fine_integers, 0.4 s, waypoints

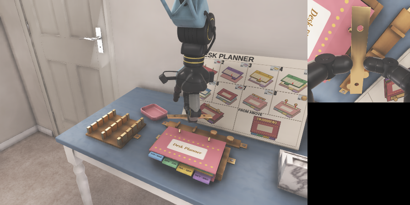R 805 -251 107, 0 0 -100, 75 66 0, 14, tips 0 -21 158, 30 117 163, 0 17 161, -30 117 163. Base. Camera 293 -522 450, 68 57 -46, 63 -77 -2
80481,-25123,10714,12942,28605,31,1440,0,-2085,15764,3034,11667,16286,0,1685,16060,-3034,11710,16282,0,0,0

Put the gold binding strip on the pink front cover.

80475,-27969,10605,19610,24528,38,1041,0,-1902,15683,3034,11674,16278,0,1403,15909,-3034,11717,16275,19,-3,0
